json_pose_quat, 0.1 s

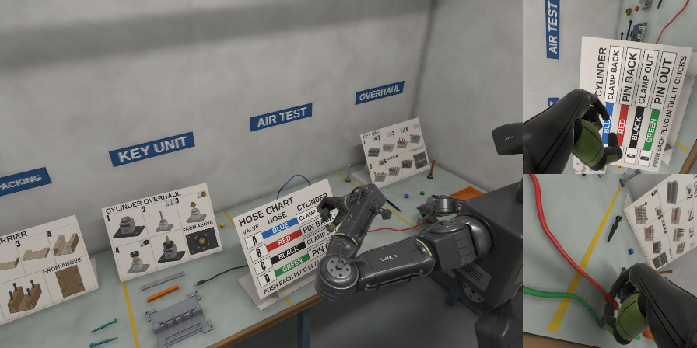R 464 -244 15, -3 -42 -91, 100 -8 0, 2, tips 17 35 105, 18 58 107, 6 46 62, -10 43 55, -22 43 50. L 371 382 298, 13 58 -80, -96 27 4, 12, tips 18 -28 106, 17 -66 108, 6 -43 74, -10 -40 66, -21 -39 60. Base. Camera -384 876 1055, 80 -30 -52, -38 -92 -5
{"right": {"position": [0.464, -0.244, 0.015], "rotation": [0.145, 0.719, 0.662, -0.156], "gripper": 0.002, "thumb": [0.017, 0.035, 0.105], "index": [0.018, 0.058, 0.107], "middle": [0.006, 0.046, 0.062], "ring": [-0.010, 0.043, 0.055], "little": [-0.022, 0.043, 0.050]}, "left": {"position": [0.371, 0.382, 0.298], "rotation": [0.239, -0.568, 0.760, 0.204], "gripper": 0.012, "thumb": [0.018, -0.028, 0.106], "index": [0.017, -0.066, 0.108], "middle": [0.006, -0.043, 0.074], "ring": [-0.010, -0.040, 0.066], "little": [-0.021, -0.039, 0.060]}, "base": [0.000, 0.000, 0.000]}

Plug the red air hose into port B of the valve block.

{"right": {"position": [0.456, -0.251, 0.019], "gripper": 0.000, "thumb": [0.019, 0.043, 0.101], "index": [0.020, 0.050, 0.103], "ring": [-0.010, 0.043, 0.054], "little": [-0.021, 0.042, 0.051]}, "left": {"position": [0.390, 0.372, 0.302], "rotation": [0.219, -0.560, 0.775, 0.195], "thumb": [0.018, -0.028, 0.107], "little": [-0.021, -0.039, 0.059]}}
